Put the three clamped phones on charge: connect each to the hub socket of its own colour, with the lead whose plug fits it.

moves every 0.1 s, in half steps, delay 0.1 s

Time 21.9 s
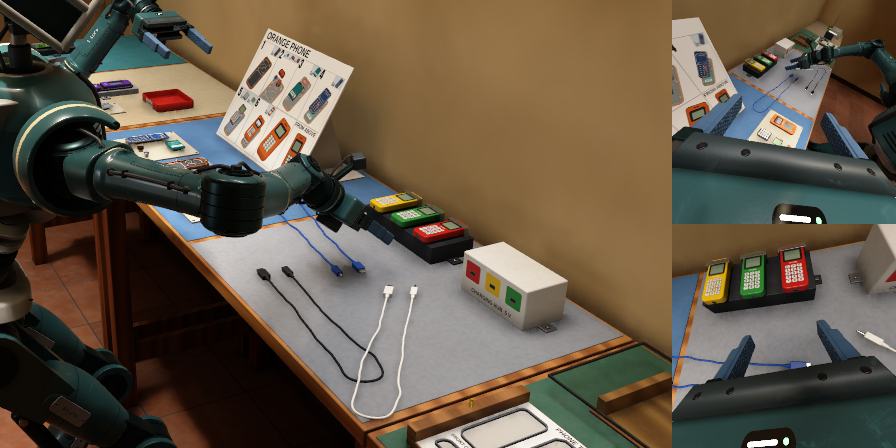C525 R523680634558566547564499423078e466627540 L426622734570536438436492423110e341660756

R500496435494464505460
R500496435495464503461
R498498435495462503500
R498498435494462505500
R498496435494462505500
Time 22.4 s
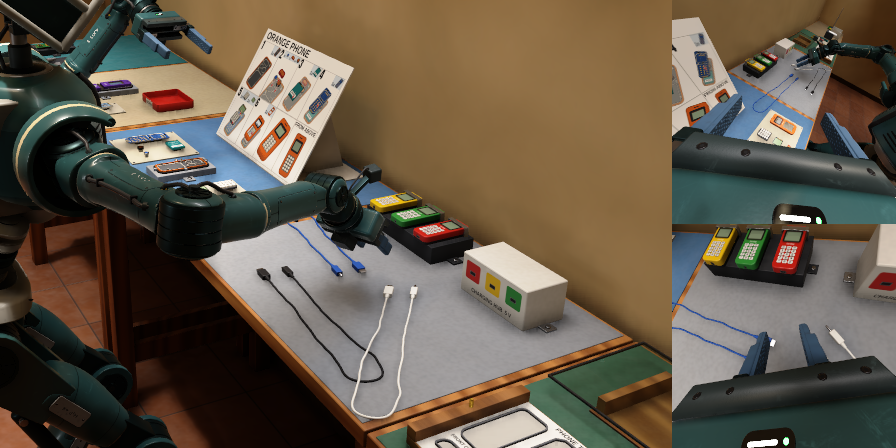C525 R523678617538570561585498448033e454629527 L426622734570536438436492423110e341660756

R498498435494460505500
R501504434497460503500
R505512439497462503500
R507520446495466503500
R510526457496474501500
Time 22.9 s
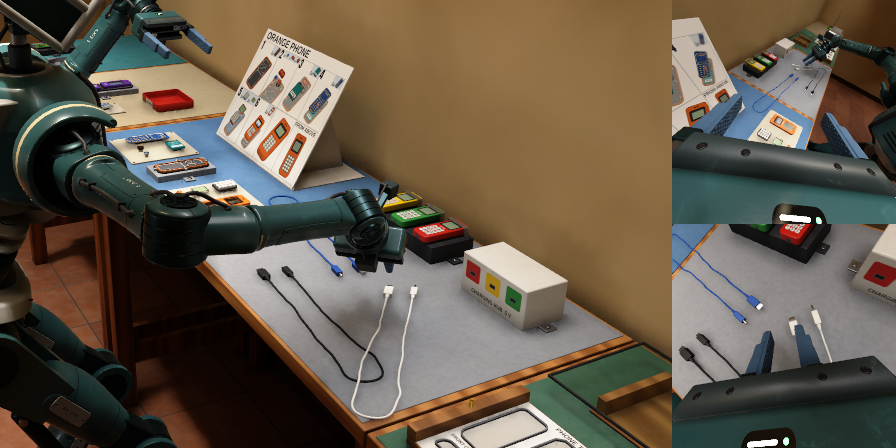C525 R524680601516573567597500477030e451630525 L426622734570536439436492423110e341660756

R515528465498484501500
R510518480500492500500
R504508493
hold
hold
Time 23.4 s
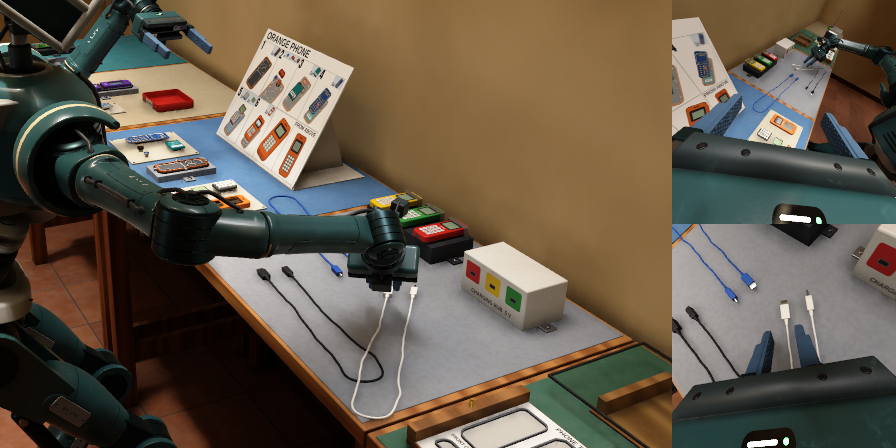C525 R526684595509573568599500487030e454630527 L426622734570536439436492423110e341660756

R504510516498502499500
R507520531498504499500e516494517
R509528542499506502500e520494523
R510530543500508500500e520494523
R508530538500506500500
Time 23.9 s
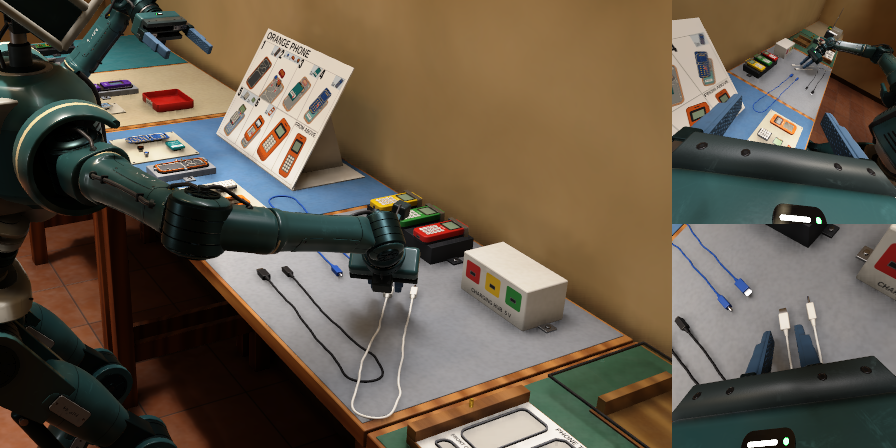C525 R528690603511574567599500483030e459629531 L426622734570536439436492423110e341660756

R506526529500504500500
R505522518
R502518513
hold
hold
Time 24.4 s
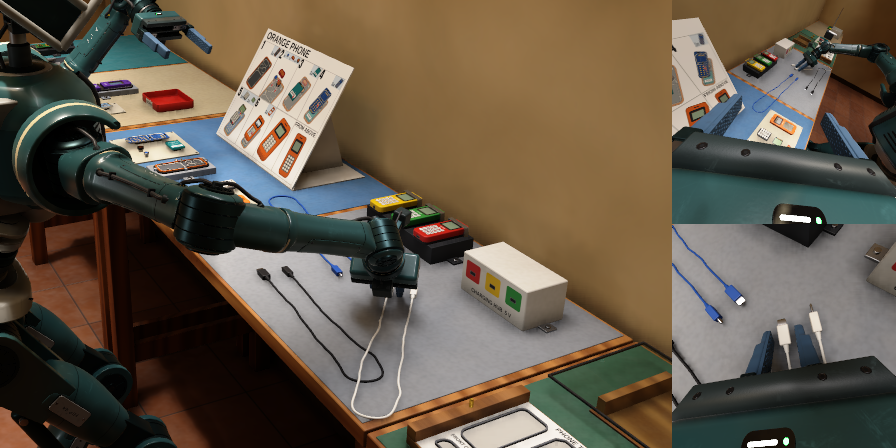C525 R529694607513574567598500481030e461629534 L426622734570536439436493423110e341660756

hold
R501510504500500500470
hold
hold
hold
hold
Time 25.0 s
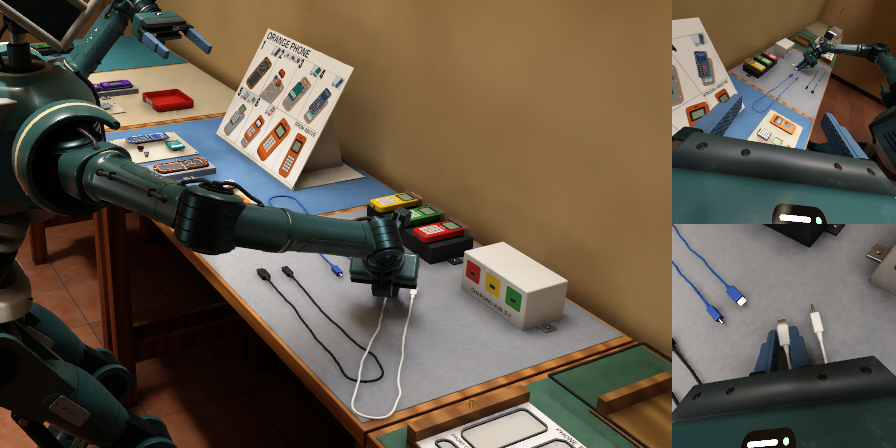C525 R529694608512573567598501481015e462629534 L426622734570536439436493423110e341660756

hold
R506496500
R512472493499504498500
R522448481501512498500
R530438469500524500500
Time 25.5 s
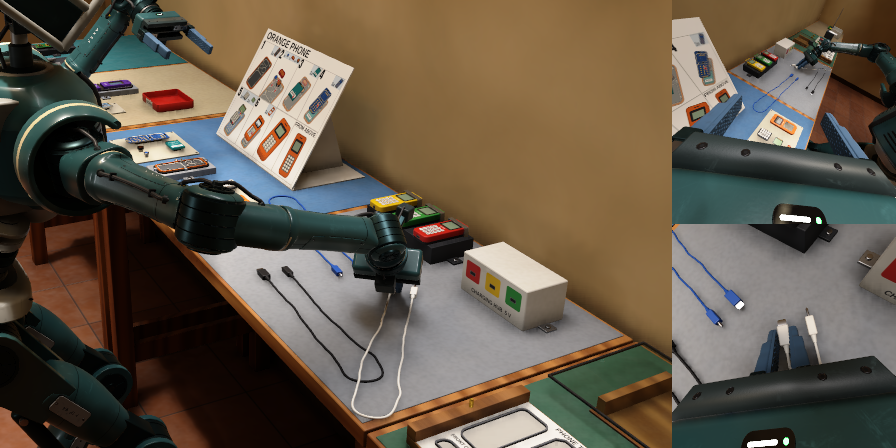C525 R532688606516573566597500477015e460629533 L426622734570536439436492423110e341660756

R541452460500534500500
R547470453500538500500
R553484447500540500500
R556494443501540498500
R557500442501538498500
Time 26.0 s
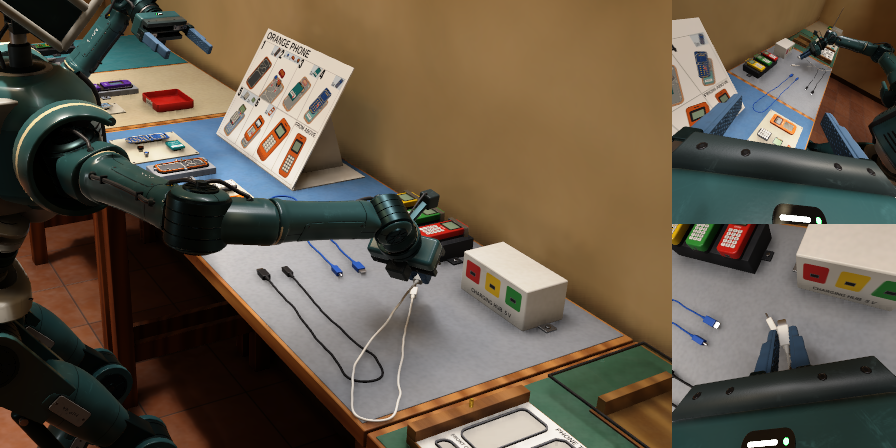C525 R545681593537573557584500446015e457628530 L426622734570536439436492423110e341660756

R555500441500538500500
R556500443498540499500
R557500446498540499500e511490514
R560504457501536498500e520488523
R564508475501532498500e531490536
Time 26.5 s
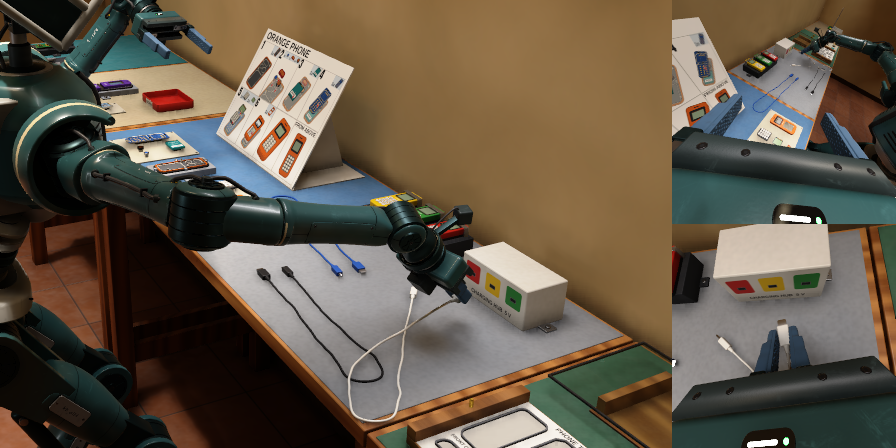C525 R560681579554573541560500420015e460626533 L426622734570536439436492423110e341660756

R558514494498524499500
R547514510498512499500
R530510513
R514504508
R503500503
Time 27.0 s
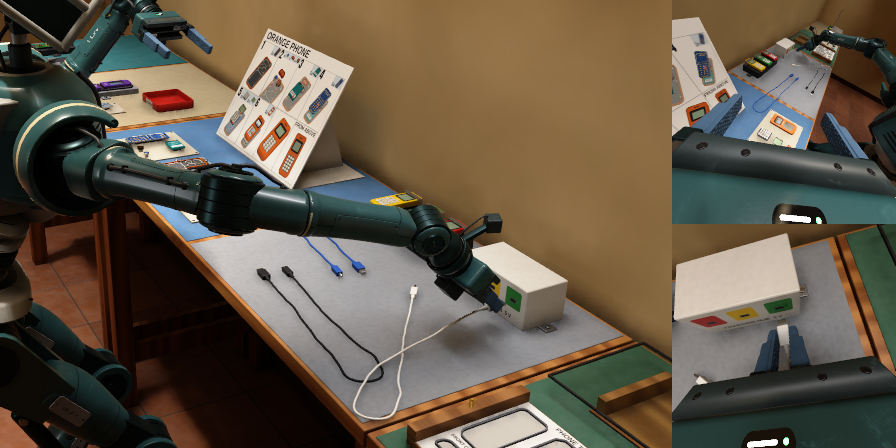C525 R571684580558574534550500414015e468626543 L426622734570536439436492423110e341660756

hold
hold
hold
R509500505
R520500510
R520500510
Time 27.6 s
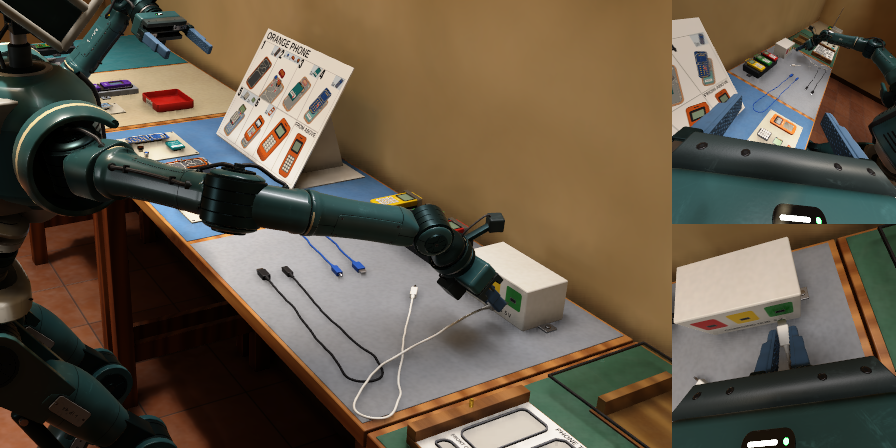C525 R573684581558574534551500414015e470627545 L426622734570536439436492423110e341660756

R514500508
R510500507
R510500507
hold
R507498504
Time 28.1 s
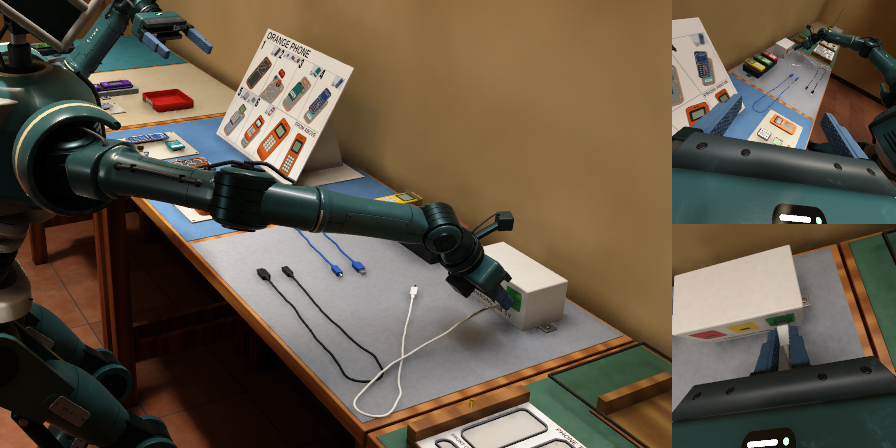C525 R575685582558574534551500414015e472627549 L426622734570536439436493423110e341660756

hold
hold
R512498508
R518498509
R521498512
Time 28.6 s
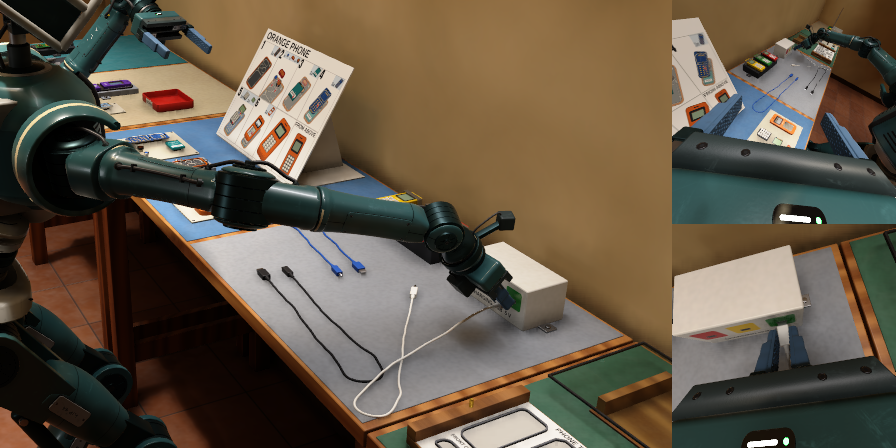C525 R576685582557575534551500414015e472628550 L426622734570536439436493423110e341660756

R525498514
hold
hold
hold
R508498502
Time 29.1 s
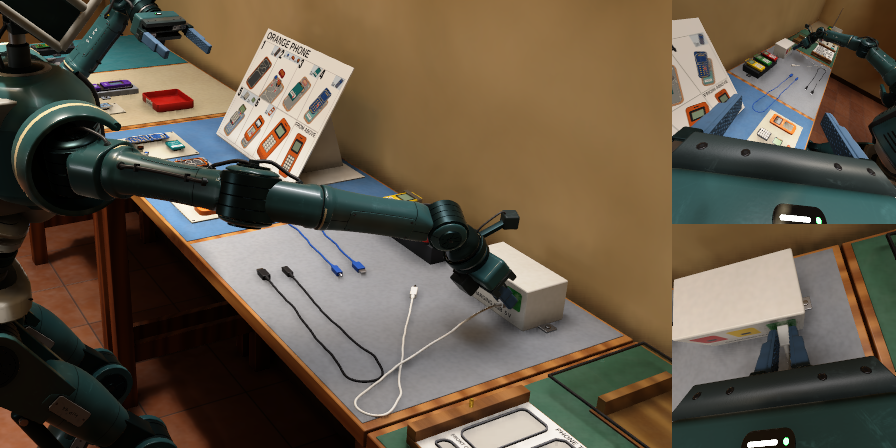C525 R577685583556575534551501414015e473628552 L426621734570536439436493423110e341660756

R501498498
R499498498
R498498499
hold
hold
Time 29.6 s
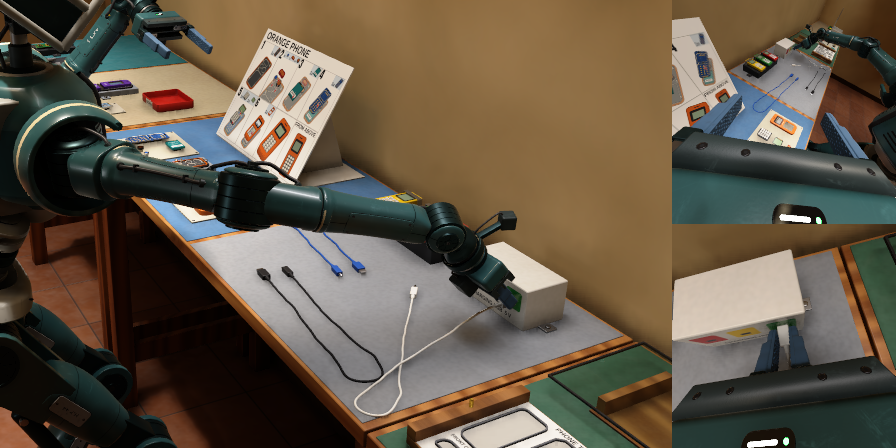C525 R577685583558574534550500414015e472628550 L426622734570536439436492423110e341660756

R498498499500500500515
hold
hold
hold
R499498498
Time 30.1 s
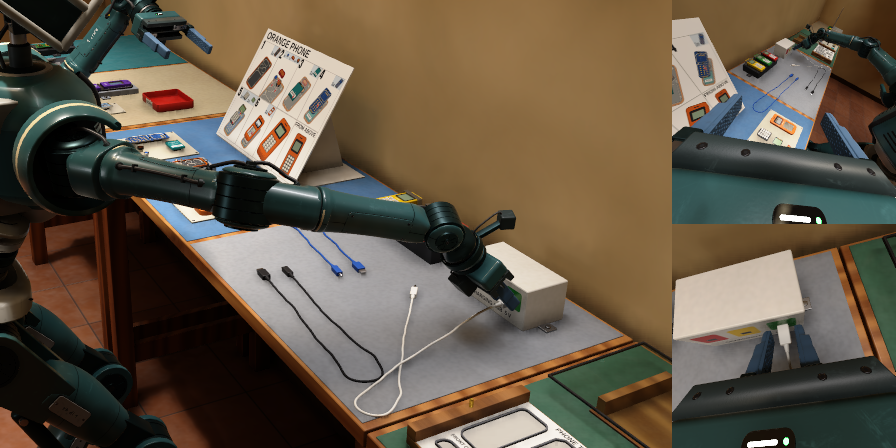C525 R576684583558574534550500414030e472628550 L426622734570536439436492423110e341660756

R487480494
R473462494500504500500
R457460510500514500500
R449472533500526500500
R451486546500532500500e480476477
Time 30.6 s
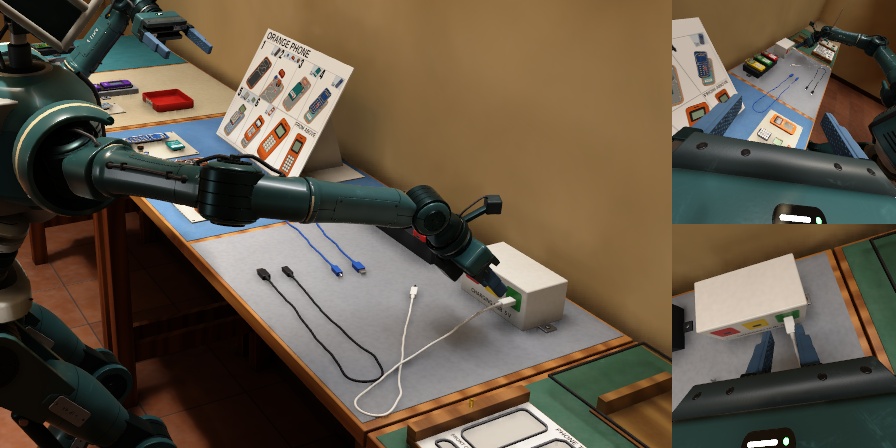C525 R569677584561574530544500410030e468623543 L426622734570536438436493423110e341660756

R457496548502536501500e494496492
R462500545502540501500e503506503
R464500544501540498500
R464498546501540498500
R464498546501540498500
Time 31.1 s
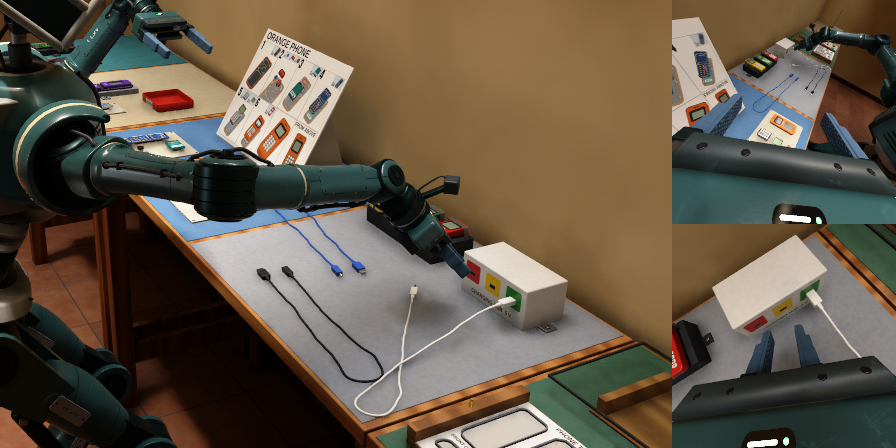C525 R557676597567574505508500400030e467620543 L426622734570536439436492423110e341660756

R462500545502538499500
R459500546502538499500
R460500545500538500500
R459500546500538500500e527484564
R459500546502538501500e525482570
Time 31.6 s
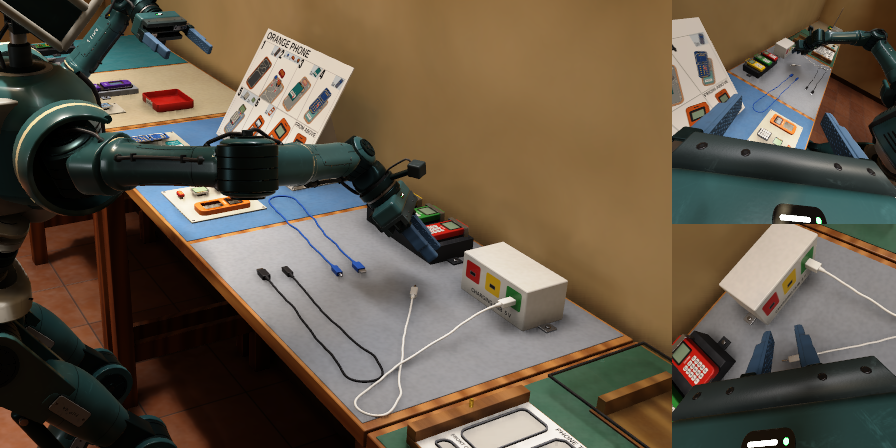C525 R546676610565573481473500404030e474616557 L426622734570536439436492423110e341660756

R457500546502538501500
R457502546500540500500
R457502546500540500500
R457500546500538500500
R455500547502538501500
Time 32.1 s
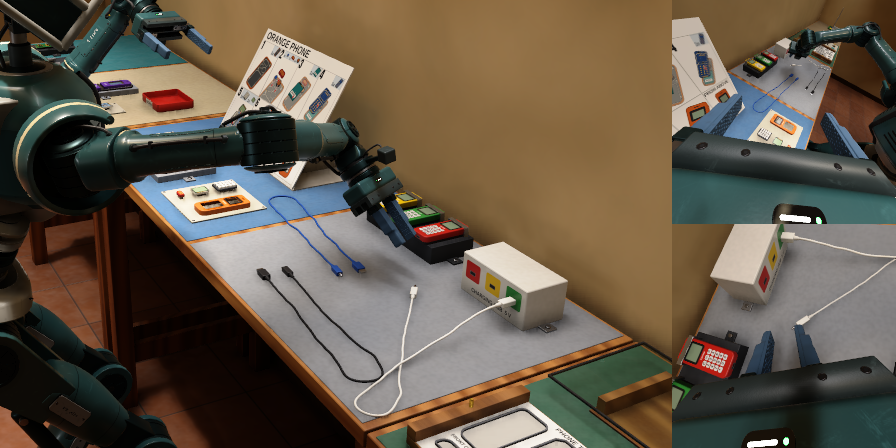C525 R534676622554574459440500420030e479615576 L426622734570536439436492423110e341660756

R455500547502538501500e504496578
R455500547501538498500e500496579
R455502547501536498500e497502574
R454508545502536501500
R450516542502536501500
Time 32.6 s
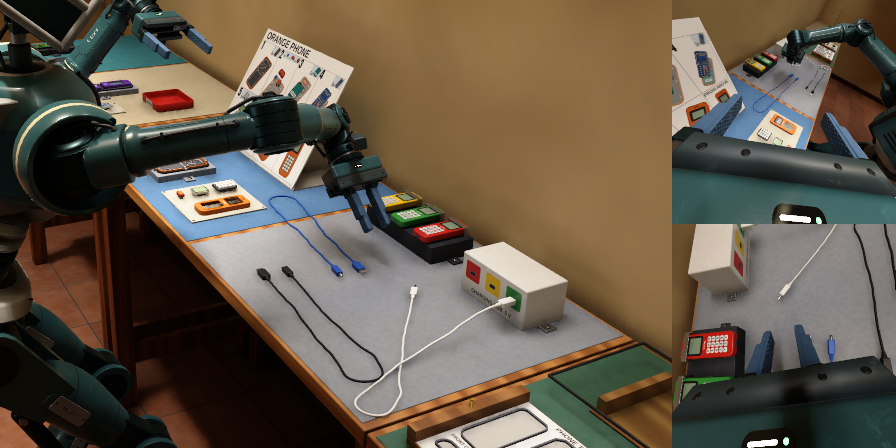C525 R521677634537574444416500446030e479616596 L426622734570536439436492423110e341660756

R449524539500532500500
R454530530500520500500e493514544
R463530520500510500500e493502531
R481518509500504500500e496498515
Re497494503
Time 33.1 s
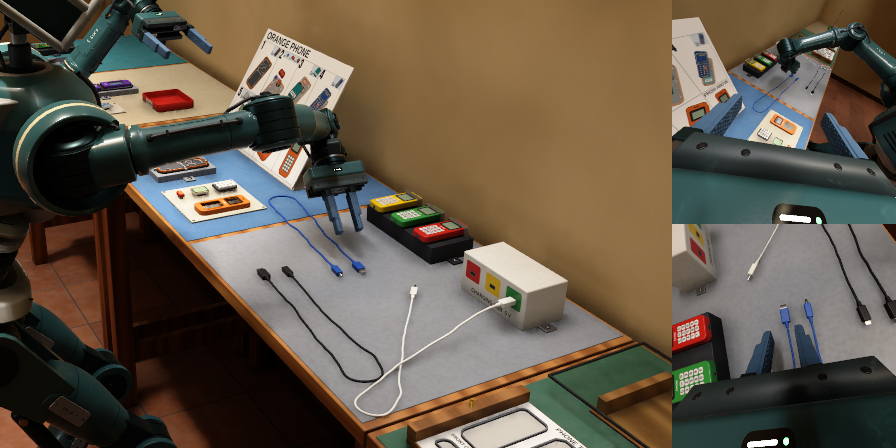C525 R511684641526574438408500461030e477619607 L426622734570536439436492423110e341660756

R500500500
hold
R501502498
R506510487
R510520474
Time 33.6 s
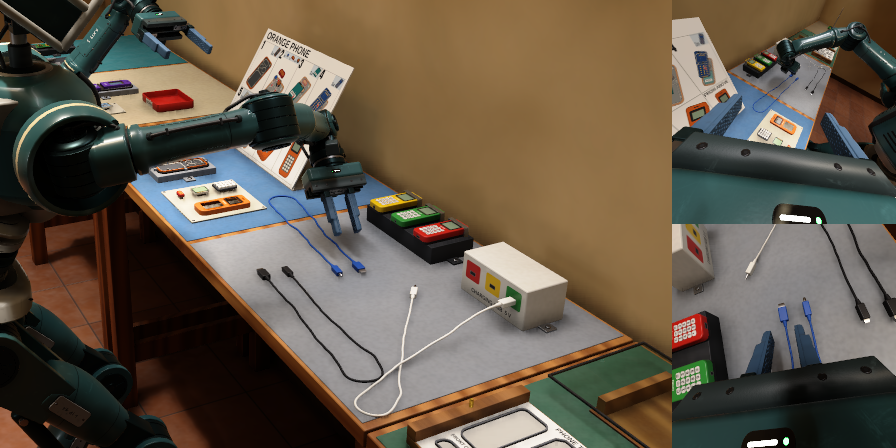C525 R511685640526574438408500461030e478618606 L426622734570536439436492423110e341660756

R514528467
R515530465
R513528468
R510526474
R507520483500498500500
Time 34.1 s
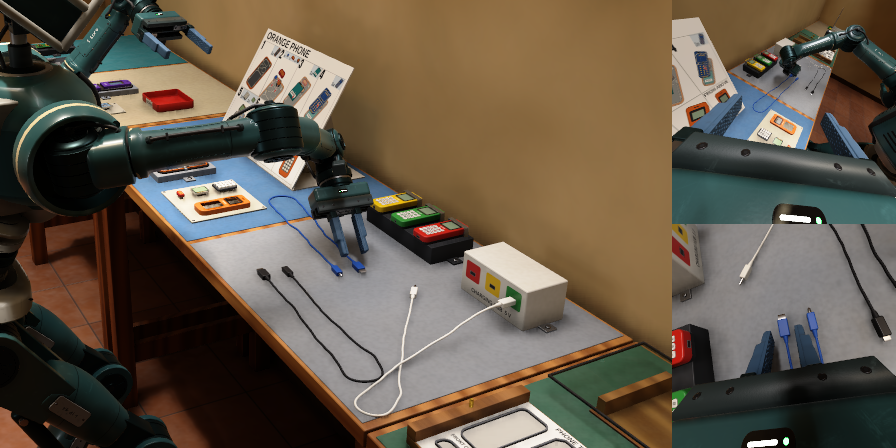C525 R514692632526574438408500461030e479621600 L426622734570536439436492423110e341660756

R505516489
hold
R501502498
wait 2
R500502500
R500504500
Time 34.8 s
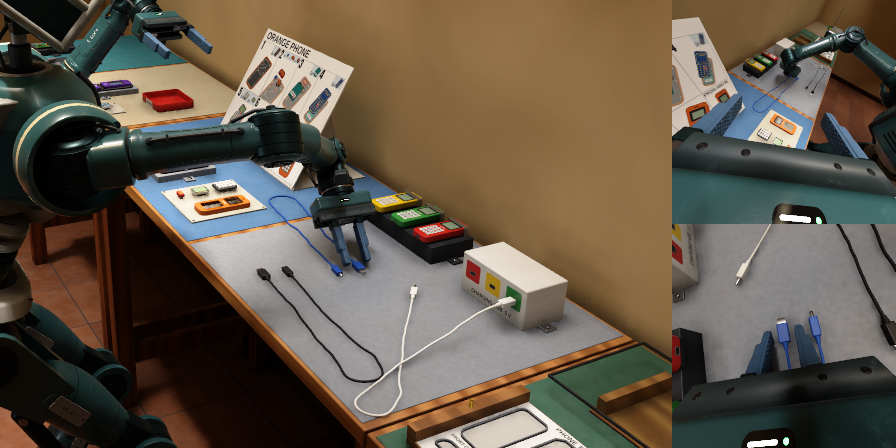C525 R515694630527574438408500460030e480622599 L426622734570536439436492423110e341660756

hold
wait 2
R500502500
R500504500
hold
hold
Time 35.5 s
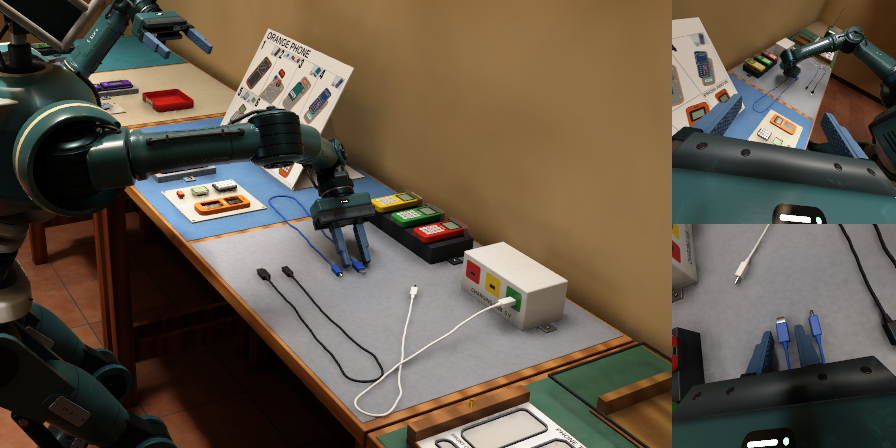C525 R515695630527574438408500460030e480623599 L426622734570536439436492423110e341660756

hold
R500502500
R500504500
hold
hold
R500504500500500500470
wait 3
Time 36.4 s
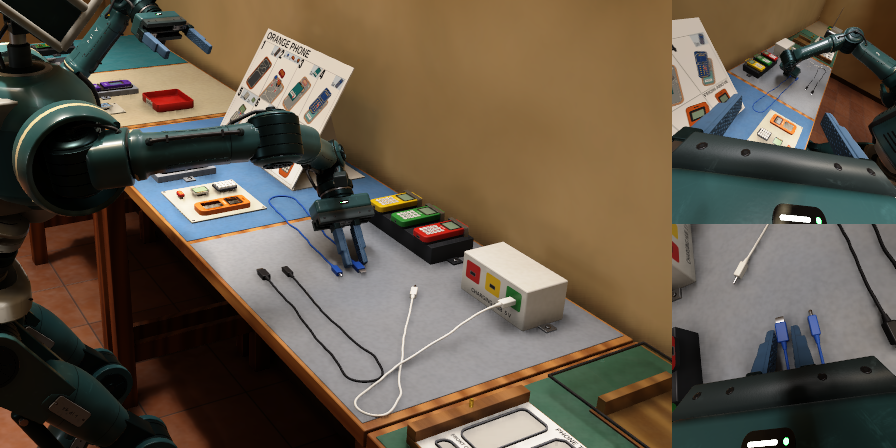C525 R515695630527574438408500460017e480623599 L426622734570536439436493423110e341660756

hold
hold
R503490497
R507464490
R512440481502492501500
R515428471499478502500
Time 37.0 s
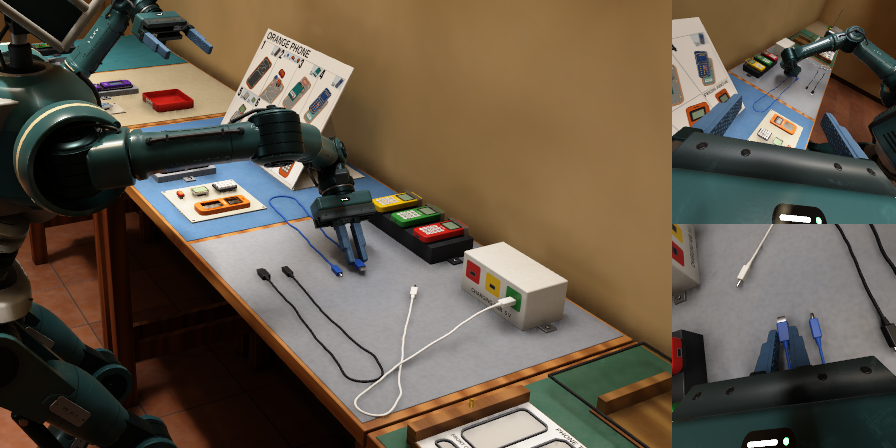C525 R516690629527574438409500460015e480619595 L426622734570536439436492423110e341660756

R522436461499468502500
R527456452498464499500
R533478445498462499500
R534490439498462501500
R534498439499462502500
